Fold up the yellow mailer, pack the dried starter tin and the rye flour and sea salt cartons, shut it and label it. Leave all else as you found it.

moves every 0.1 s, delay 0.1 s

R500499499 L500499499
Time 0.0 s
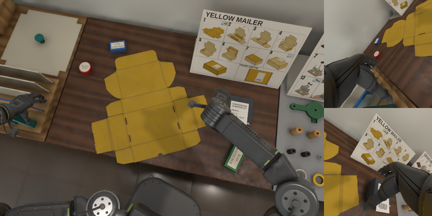C573 R549711317500600500549500587081t513490603i518589604m503590605r489590602l476588586e583655236 L380716312500600500451500413080t513510603i518411604m503411605r489410602l476412586e381676221

R500497499 L500497499
R500493499e499494501 L500492499e500494501
R501486498e500486501 L501485498e500486500
R501478498e500478501 L501478498e500478500
R501472498e499474500 L501472498e500473501
R500468499e498472500 L500468499e500473502
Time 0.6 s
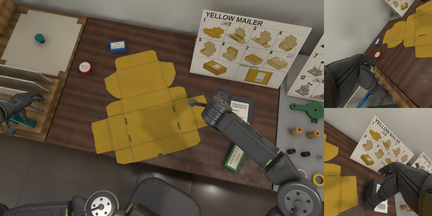C573 R549707317500600500549500587081t513490603i518589604m503590605r489590602l476588586e583651236 L380711312500600500451500413080t513510603i518411604m503411605r489410602l476412586e381672221

R500468499e498472500 L500467499e500473502
R500470499e499473500 L500470499e500474501
R500472498e499474500 L500473498e500474501
R501473498e499475500 L501474498e500475501
R501476498e499477501 L501475498e500476501
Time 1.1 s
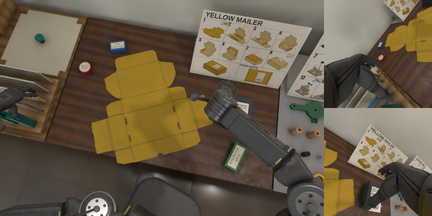C573 R549694317500600500549500587081t513490603i518589604m503590605r489590602l476588586e583639236 L380698312500600500451500413080t513510603i518411604m503411605r489410602l476412586e381660221

R501476499e499477501 L501475499e500477501
R500476499e499477501 L500476499e500477501
R500476499e499477501 L500476499e500477501
R500476498e499477501 L500476498e500476501
R500476498e499477501 L501476498e500476501
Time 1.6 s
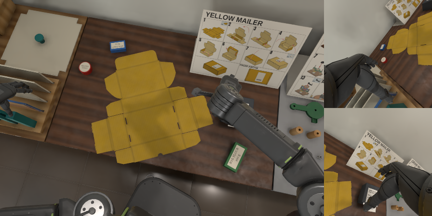C573 R549683317500600500549500587081t513490603i518589604m503590605r489590602l476588586e583628235 L380688312500600500451500413080t513510603i518411604m503411605r489410602l476412586e381649221

R501476498e499476501 L501476498e500476501
R501479498e499477502 L501478499e500477501
R500485498e500481502 L500484499e499481501
R500492499
hold
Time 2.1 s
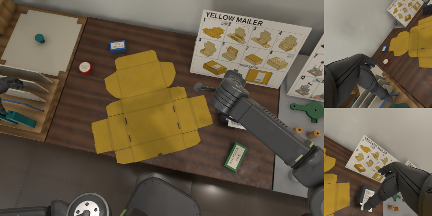C573 R549674317500600500549500587081t513490603i518589604m503590605r489590602l476588586e583618236 L380678312500600500451500413080t513510603i518411604m503411605r489410602l476412586e381639221

hold
hold
hold
L501498498
R498500497500501503500
R491505495500503511500e504504499
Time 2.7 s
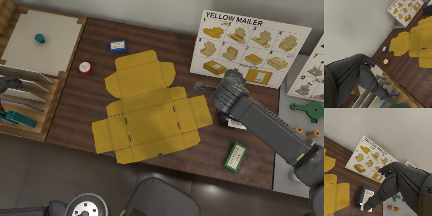C573 R549673317500600500549500587081t513490603i518589604m503590605r489590602l476588586e583617236 L380678312500600500451500413080t513510603i518411604m503411605r489410602l476412586e381638221

R482510493499506522500e509507498
R472512489497510535500e514511497
R463509487495515548500e520515495
R456503485492521560500e525521493
R454490486487529570500e529524489
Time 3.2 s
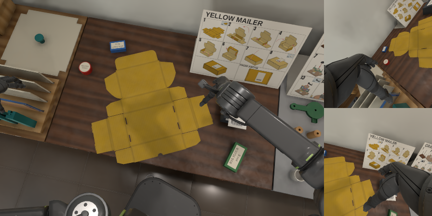C573 R537678314455589500555528579081t513490603i518589604m503590605r489590602l476588586e588621235 L380678312500600500451500413080t513510603i518411604m503411605r489410602l476412586e381638221

R459474490481537580500e532529487
R473458497475544588500e534531483
R496447506468550594500e536536479
R526445515460554598500e536539475
R558455521453556601500e535542471
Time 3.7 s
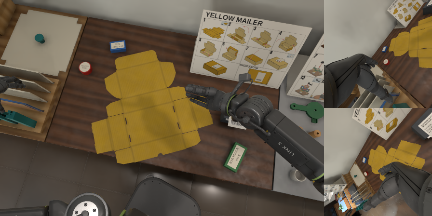C573 R522660314408492538505595532081t513490603i518589604m503590605r489590602l476588586e602632228 L380678312500600500451500413080t513510603i518411604m503411605r489410602l476412586e381638221

R587476522448557604500
R607504515446558604500
R617534502446559603500
R614561483447559599500
R602581463449560592500
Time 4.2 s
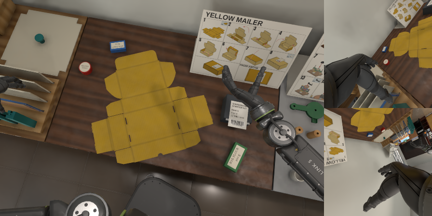C573 R566657323522489597405522524081t513490603i518589604m503590605r489590602l476588586e616648213 L381678312500600500451500413080t513510603i518411604m503411605r489410602l476412586e381638221

R583591443451559584500
R562592428454558574500
R542584419457556564500
R525571416459551552500
R512556419463545542500e505511468
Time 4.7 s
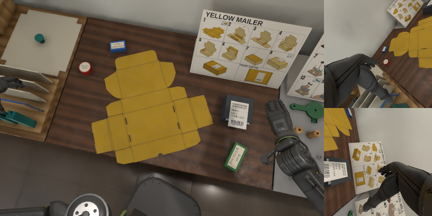C573 R597698294535588532472477593081t513490603i518589604m503590605r489590602l476588586e623659194 L381678312500600500451500413080t513510603i518411604m503411605r489410602l476412586e381639221

R504542427468537532500e503509473
R499529440473529524500e502506479
R497518456480521516500e501503486
R498510472487513510500
hold
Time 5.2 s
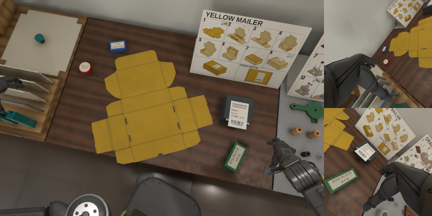C573 R597714266498599484522516596081t513490603i518589604m503590605r489590602l476588586e624663182 L381678312500600500451500413080t513510603i518411604m503411605r489410602l476412586e381638221

hold
hold
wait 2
R500499498
R500499497
hold
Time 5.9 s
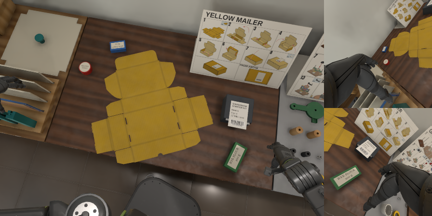C573 R597715264495598480524521595081t513490603i518589604m503590605r489590602l476588586e624663181 L381678312500600500451500413080t513510603i518411604m503411605r489410602l476412586e381638221

hold
hold
hold
L505502501499501500500
L516508507496502500500e499502512
L534518516492503499500e498506525
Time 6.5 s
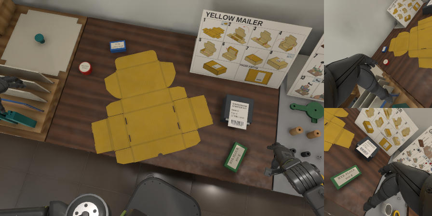C573 R597715263495598480524521595081t513490603i518589604m503590605r489590602l476588586e624663181 L381678313500600499450499413080t513510603i518411604m503411605r489410602l476412586e381638221

L553527524487505499500e499508540
L572535528484506501500e501513553
L589541528482507503500e506516565
L604543524482508506500e513518573
L616543517484509508500e522519579
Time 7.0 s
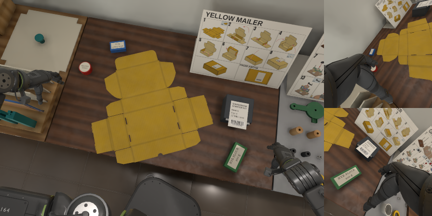C573 R597715263495598480524521595081t513490603i518589604m503590605r489590602l476588586e624663181 L409692323497597477444479420080t513510603i518411604m503411605r489410602l476412586e381642240

L623541507488509510500e532522581
L627537496493508510500e541523579
L626531486498507510500e550523575
L620525476502507507500e555520566
L611519469505506505500
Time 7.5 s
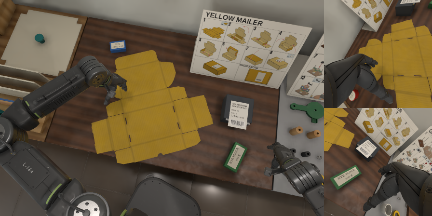C573 R597715263495598480524521595081t513490603i518589604m503590605r489590602l476588586e625663180 L463709323479591464440459432080t513510603i518411604m503411605r489410602l476412586e396652274

L598513465506506501500
L583508464507505499500
L565505466506504497500
L546502473505502497500
L527501482
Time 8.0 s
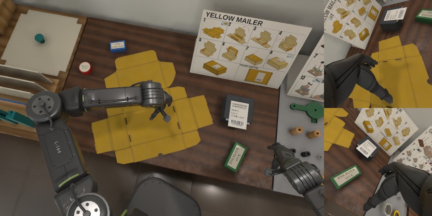C573 R597715263495598480524521595081t513490603i518589604m503590605r489590602l476588586e625663180 L501715309474593474435463433080t513510603i518411604m503410605r489410602l476412586e420659294

L512500491
hold
L500499499500500499500
hold
hold
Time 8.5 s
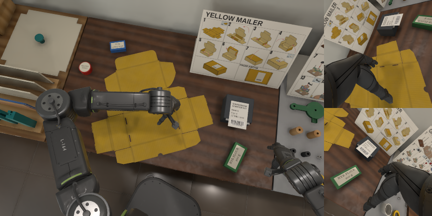C573 R597715263495598480524521595081t513490603i518589604m503590605r489590602l476588586e625663180 L506715306476594475434466433080t513510603i518411604m503410605r489410602l476412586e426661297

L499500500
Lt502501500i500497499m500501500r500501500l500501500
Lt500501500i502490495m500514500r500510501l500511505
L499499499i502492496m500520501r500520503l498514506
Lt499500500i502492496m499515502r498520502l496518506
Li502492496m500519497r498520500l497518504
Lm500518496r499519498l499518502
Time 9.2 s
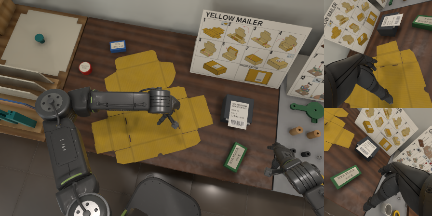C573 R597715263495598480524521595081t513490603i518589604m503590605r489590602l476588586e625663180 L506715306476594475434466433080t513511603i519405602m503427606r489427605l474426592e425661296

Li501493495m501518495r501519496l503517500
Li501493495m501517493r502518495l505516498
Li501493495m501516492r502517493l506515497
Li501493495m500515490r502516491l506514495
Li500493495m500513489r502515490l506514494
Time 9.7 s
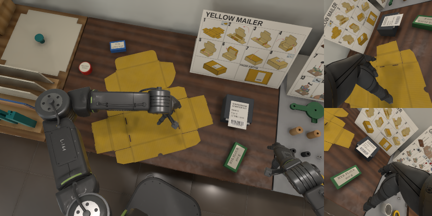C573 R597715263495598480524521595081t513490603i518589604m503590605r489590602l476588586e625663180 L506715306476594475434466433073t513511603i521396597m504454598r489455599l477452592e425661296

Li500493494m500512488r502513489l506513492
Li500493494m500511487r502512488l505512492
Li501494494m501509487r502511487l504508493
Li501494494m500506488r501507489l503505494
Li501494494m500503491r501504491l502502495
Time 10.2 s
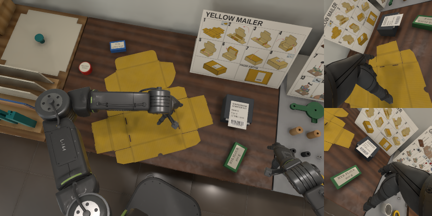C573 R597715263495598480524521595081t513490603i518589604m503590605r489590602l476588586e625663180 L506715306476594475434466433068t513511603i521389591m504472580r492475582l484471582e425661296

Li501494494m500500493r500501493l502501496
L499499498i501494493m500499494r500500494l502501496
Li501494493m500498495r500500494l502501495
Li500495494m500498495r500499494l502501495
Li500495494m500497495r500499494l502501495
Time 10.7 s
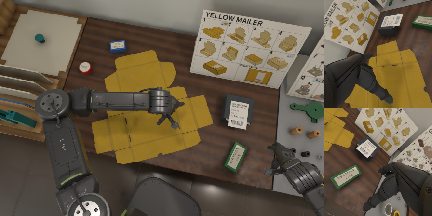C573 R597715263495598480524521595081t513490603i518589604m503590605r489590602l476588586e625663180 L506715306476594475434466433070t513511603i522383586m504474567r493478571l485475574e425661296

Lm500497495r499499495l502500495
Lr499498495l502500495
Rt512505501i501510496m500492500r500493500l500495503 Li500499498r499498495l502500495
Rt522518500i502509496m500480501r500485502l499489505 Lr500498495l501500495
Rt521528500r499480502l497483507 Lr500497495l501499495
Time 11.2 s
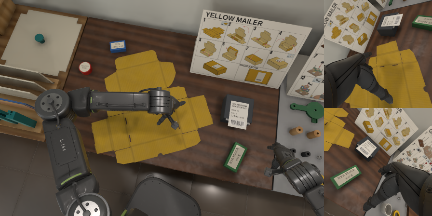C573 R597715263495598480524521595081t514490604i518591604m503588605r490589602l476587586e625663180 L506715306476594475434466433073t513511603i522379581m504470561r493476562l485476567e425661296

Rt514541497i502508496m499485501r498480501l497482506 Lr500497496l501499495
Rt506544489i502507495m500482496r499481499l498482503 Lr499497496l501499495
Rt501543481i501507495m501482495r500481497l501483502 Ll501499495
Rt497537475i501507495m501482494r502482495l504483500 Ll501499495
Rt496524480i501507495m501484492r502483494l505484498 Ll501498496
